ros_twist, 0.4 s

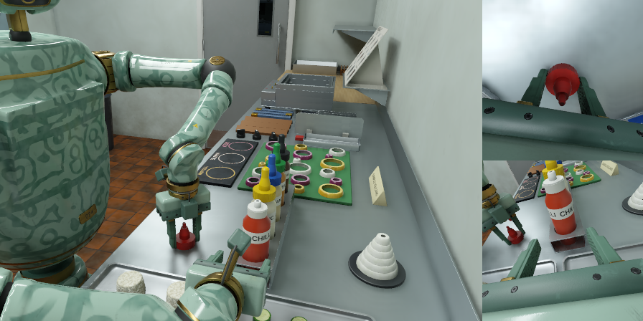R 551 -124 990, -1 95 -30, 100 0 -1, 72. L 376 33 896, -1 -1 -100, 71 70 -1, 46. Base. Camera 666 -598 1387, -23 89 -39, 97 26 2

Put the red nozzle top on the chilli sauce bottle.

right_twist: {linear: {x: 0.000, y: 0.000, z: 0.000}, angular: {x: 0.00, y: 0.00, z: 0.00}}
right_gripper: {position: 0.072}
left_twist: {linear: {x: 0.005, y: -0.001, z: 0.097}, angular: {x: 0.02, y: -0.01, z: 0.31}}
left_gripper: {position: 0.037}
cmd_vel: {linear: {x: 0.000, y: 0.000}, angular: {z: 0.000}}
